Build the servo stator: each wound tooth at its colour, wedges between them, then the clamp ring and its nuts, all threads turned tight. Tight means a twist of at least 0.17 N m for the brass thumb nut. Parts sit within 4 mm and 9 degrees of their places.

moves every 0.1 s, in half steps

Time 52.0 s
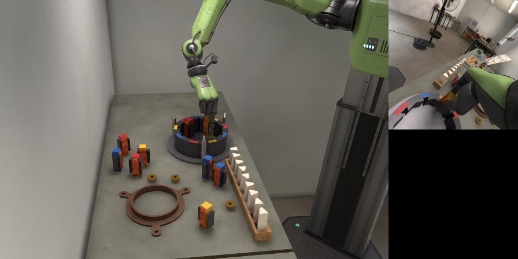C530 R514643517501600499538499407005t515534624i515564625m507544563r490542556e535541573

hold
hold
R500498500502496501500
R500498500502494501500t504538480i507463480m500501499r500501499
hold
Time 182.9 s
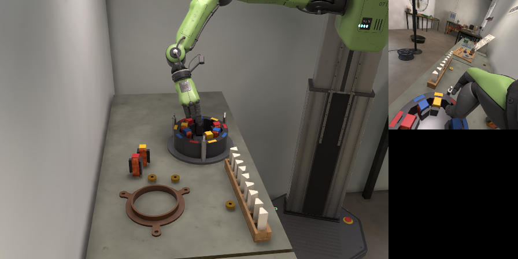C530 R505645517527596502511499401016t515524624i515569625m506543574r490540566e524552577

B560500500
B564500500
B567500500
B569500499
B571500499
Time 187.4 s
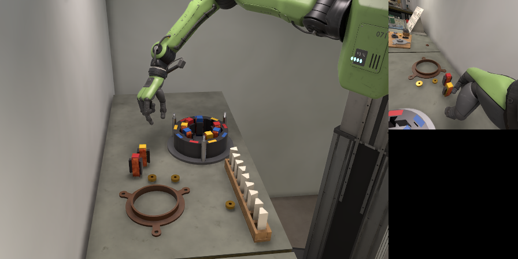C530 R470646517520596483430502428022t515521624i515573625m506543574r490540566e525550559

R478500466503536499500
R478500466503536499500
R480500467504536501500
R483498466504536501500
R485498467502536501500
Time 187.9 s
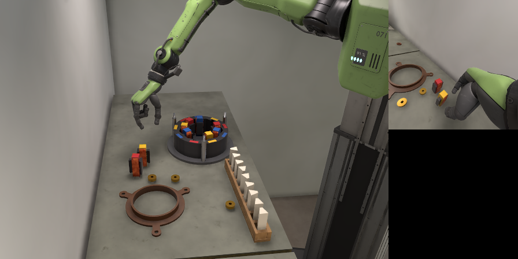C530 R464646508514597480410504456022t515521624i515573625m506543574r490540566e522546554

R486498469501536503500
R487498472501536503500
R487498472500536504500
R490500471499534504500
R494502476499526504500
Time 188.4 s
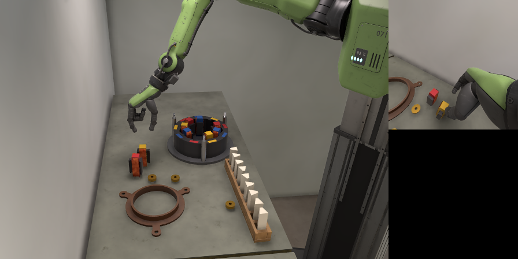C530 R460646501505597477401502487022t515521624i515573625m506543574r490540566e517540544

R495502483499516504500
R498500493499508504500
hold
hold
hold
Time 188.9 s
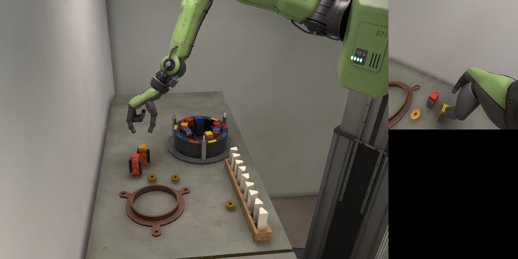C530 R460646499502597476400500492022t515521624i515573625m506543574r490540566e515539540

hold
R498506499e501508503
R500518500e501520503
R500534500e500534500
R500540500e500540500
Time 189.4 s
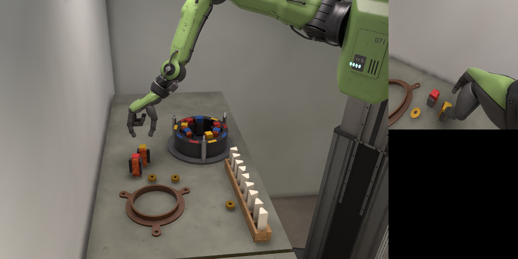C530 R460649499502597476400500492022t515521624i515573625m506543574r490540566e515543541

R498536499e501536498
R499520497e499520497
R501504498e501504498
hold
hold
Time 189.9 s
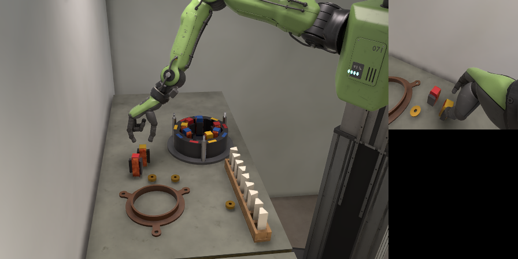C530 R460654499502597476400500492022t515521624i515573625m506543574r490540566e515548540

hold
R501504503501502498500
R503506503
R501502503
hold
hold
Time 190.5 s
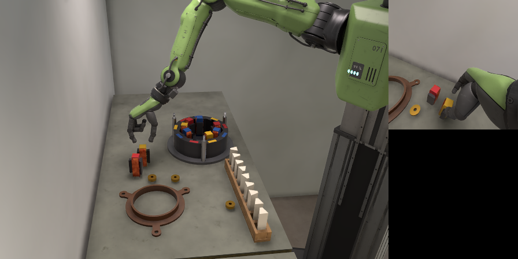C530 R460655500502597476400500493022t515521624i515573625m506543574r490540566e515549540

hold
R500504500
R500518500e500516500
R501530498e501532503
R501536498e501538503
R500524500e500526500
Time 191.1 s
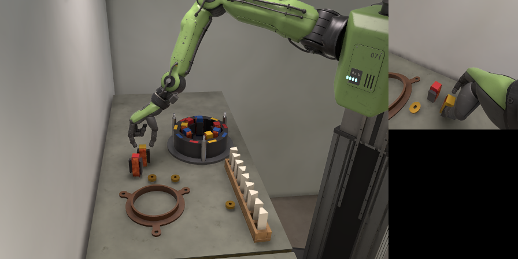C530 R460659500502597476400500493022t515521624i515573625m506543574r490540566e515554540

R500510500e500512500
hold
hold
Rt500504500i500495500
hold
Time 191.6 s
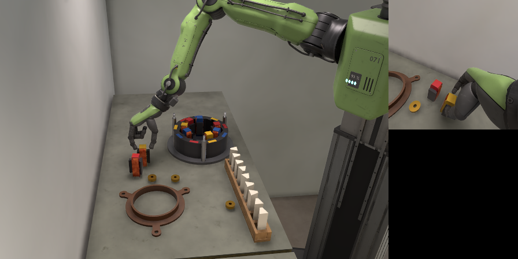C530 R460662500502597476400500493021t515521624i515572625m506543574r490540566e515555540

Rt500504500i500495500
Rt500503500i500495500
Rt500503500i500495500
Rt500503500i500495500
Rt500503500i500497500
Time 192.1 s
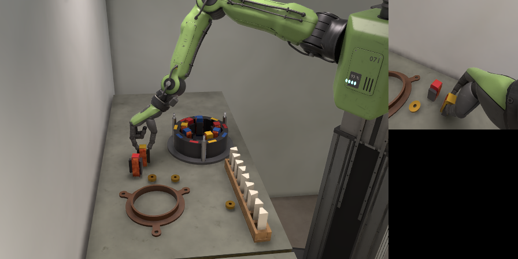C530 R460662500502597476400500493012t515527624i515565626m506543574r490540566e515555540

Rt500503501i499500500
Rt500503501i500501500
Rt500504500
Rt500506500
Rt500506500
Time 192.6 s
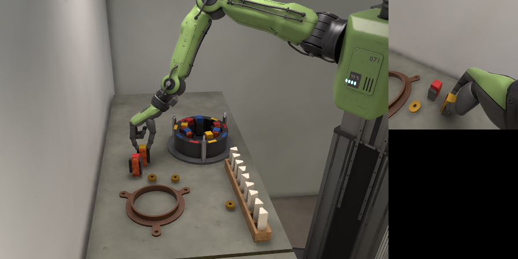C530 R460662500502597476400500493009t515531625i515566626m506543574r490540566e515555540

Rt501512496i502487496
Rt503526489i505472489m500500497r500500497
Rt505538480i508460479
Rt505538480i504460478m500500497r500500497
Rt509536481m500500497r500500497
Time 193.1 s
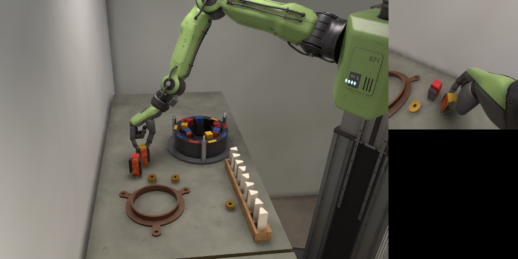C530 R460662500502597476400501493003t509536623i519564626m506543571r490540563e515555540

Rt513535481m500500497
Rt515536481m500500497r500500497
Ri507461479m500500497r500500497
hold
R501496498t510538480m500500497r500501497
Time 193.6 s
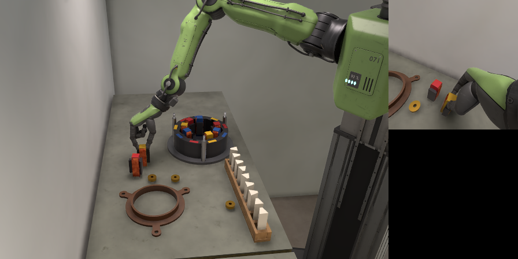C530 R460662500502597476400500493005t517533624i515563625m507544567r490541559e515555540

R500488500e500490500
R500474500e500474500
R500458500t502538480i508462480m500501498r500501499e501462503
R503444499e505456510
R503436499e508454518
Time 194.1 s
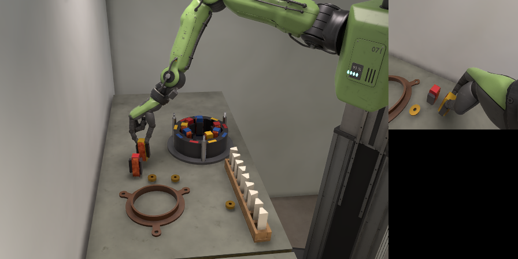C530 R460654500502597476400500492005t520534624i515563625m507544563r490542556e515548541

R502440501e506456513
R502448501t501537480i508462479r500501500e501456503
R502450501e500456500
R503450499e500456500
R503448499e501456503
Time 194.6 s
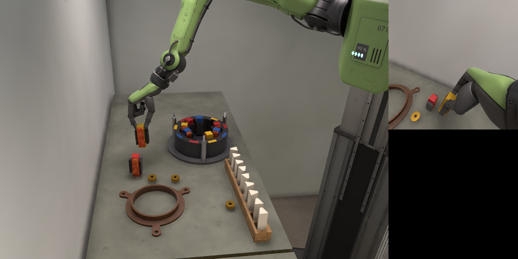C530 R460641500501597475400499492005t520534624i515564625m507545563r490543556e516535542

R502448501t500537480i508461479e500456500
R502450501e500456500
R502456501e498456495
R503468499e493460489
R501482498
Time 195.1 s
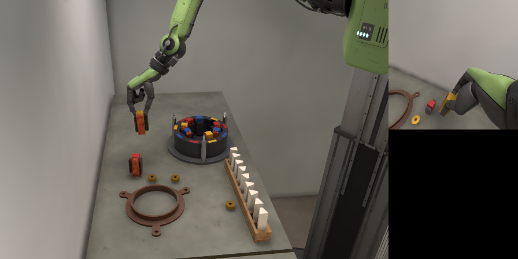C530 R460629500502597476400500493005t517534624i515564625m507545563r490543556e515523541

hold
hold
hold
hold
hold
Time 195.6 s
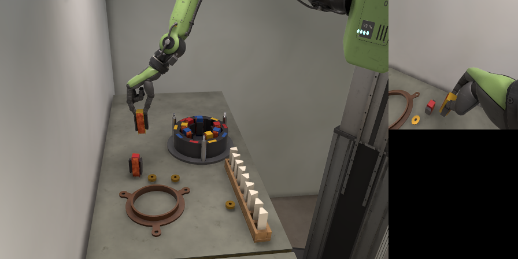C530 R460629500502597476400500493005t517534624i515564625m507545563r490543556e515523541

B495500500
B485500500
B472500500
B460500500
Rt502537481i508460478 B449500500
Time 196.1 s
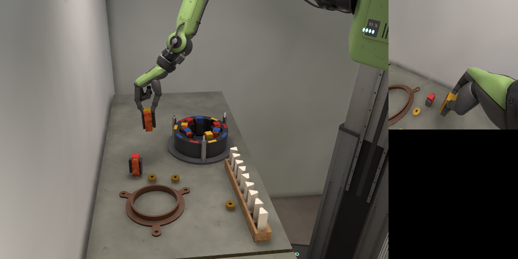C530 R467630506502597476400501493005t517534624i515564625m507545563r490543556e524523547

B442500500
B437500500
B436500501
B437500501
R500498500 B439500501
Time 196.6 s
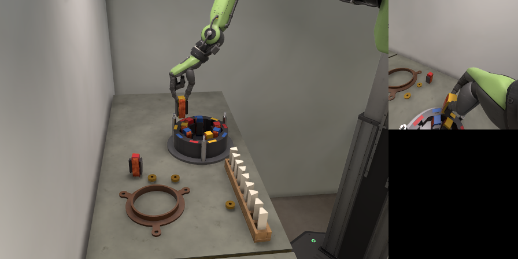C530 R494629527502597476400500493005t511534623i516564625m507545563r490543556e549523568

Rt509536481 B446500500
B454500500
Rt511536481 B465500500
B477500500
Rt512537481i507461478
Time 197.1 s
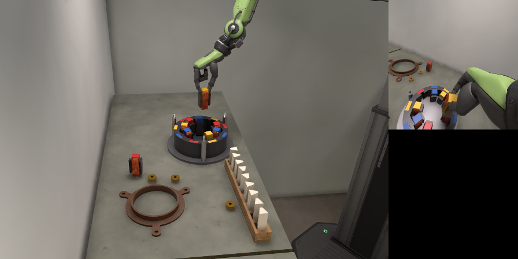C530 R512629541502597475400500492005t510534623i516564625m507545563r490543556e567523582

hold
hold
hold
hold
hold
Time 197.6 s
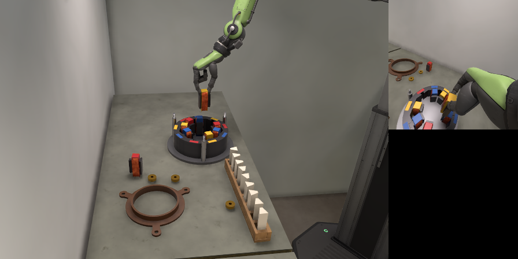C530 R511629541502597476400500492005t514534624i516564625m507545563r490543556e567523582

R502490501500490500500
R499484497501480498500
R499478497501472498500
R501476498502466501500
R504474500500464500500
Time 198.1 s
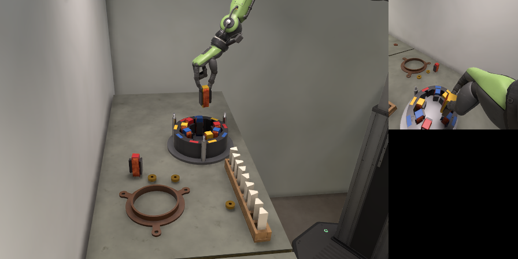C530 R512625541507597478404501473005t515534624i516564625m507545563r490543556e569522587

R504476500500462500500
R504476501499462502500
R506476502497462501500
R508476503497464501500
R509476503497464503500t509538480i508461479
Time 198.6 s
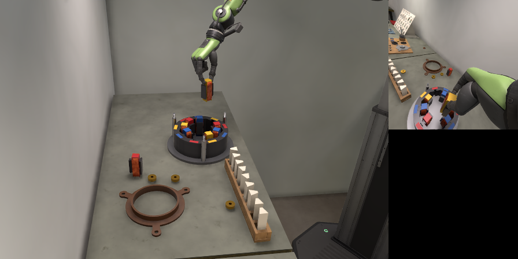C530 R513619542514597481419500442005t515534624i516564625m507545563r490543556e572523591

R511474504499462504500
R511474506499462504500
R511474506499464504500t504538480i508462479
R512476507497466503500
R511480504497472501500
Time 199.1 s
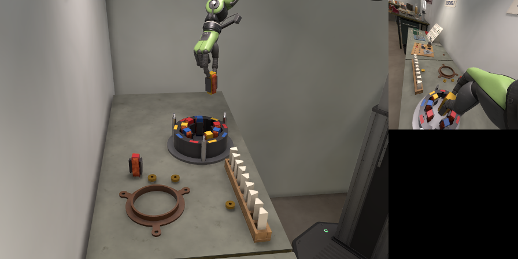C530 R516613543516597484443496418005t521534624i515563625m507544563r490543556e573523593

R508484503499482502500t500537480
R504490501500490500500
hold
hold
hold
hold
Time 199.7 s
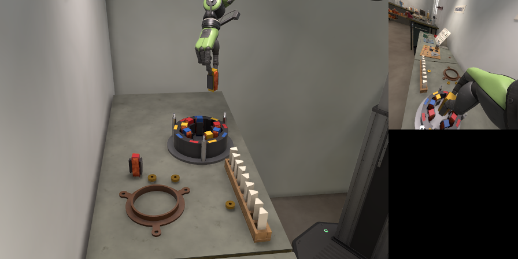C530 R517612544517597485450496413005t520534624i515564625m507544563r490543556e573522592

R501502498t499537481i508461479e500506500
R501512498e500516500
R501524498e500528500
R500538500e500536500
R500550500e500546500
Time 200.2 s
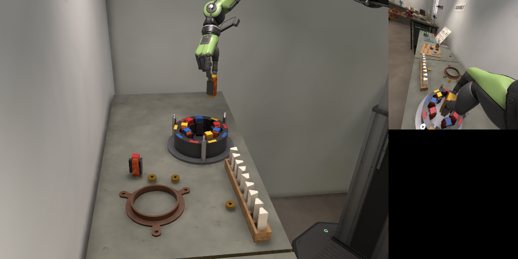C530 R517617544517597485450496413005t516534624i515564625m507544563r490543556e573528592

R498552499e500548500
R498548499e500546500
R499546497e500544500
R499544497e500544500
R498544499e500544500
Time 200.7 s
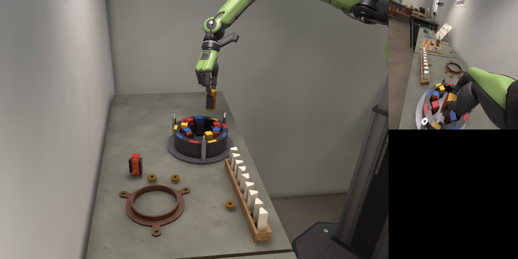C530 R518631544517597485450496414005t513534624i515564625m507544563r490543556e573541592

R496544499e500544500
R496544499t507536481i508460478e500544500
R499540497e500542500
R499532497e500542500
R498518499e500526500
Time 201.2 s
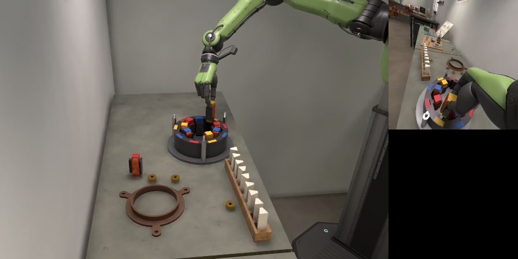C530 R517643544518597485450496413005t514534624i515564625m507544563r490543556e573553592

hold
R503496499
hold
hold
hold
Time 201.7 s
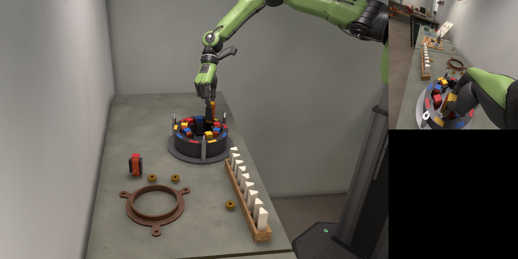C530 R517643544518597485450496413005t514534624i515564625m507544563r490543556e573554592

R500494500
R500484500t508537481i508461478e500486500
R501472498e500474500
R503470499e500472500
R503478499e500482500
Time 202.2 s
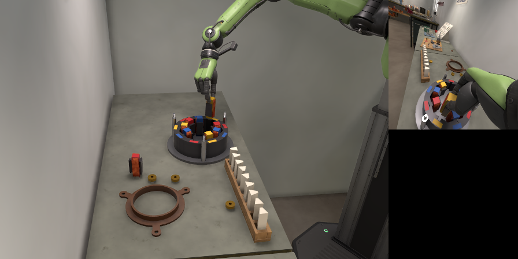C530 R517638544517597485450496413005t516534624i515563625m507544563r490543556e573550592

hold
hold
R498508499500506500500
R499514497501514498500
R501522498503522499500
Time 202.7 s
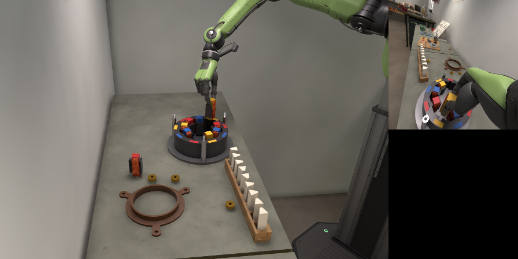C530 R517640544517597484444496417005t516533624i515563625m507544563r490543556e573549592

R501526498503524499500
R503522499501520498500
R501514498501512498500
R499504497501506498500
R499500497500502500500
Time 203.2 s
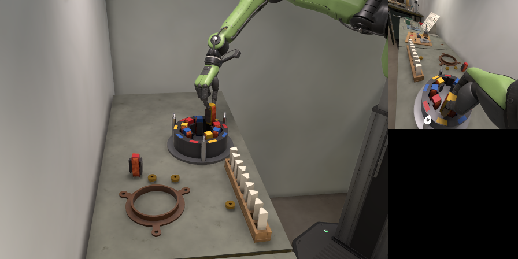C530 R517645544517597483434498425005t516533624i515563625m507544563r490543556e573551593

hold
hold
hold
R501492498500494500500
R501486498499488502500
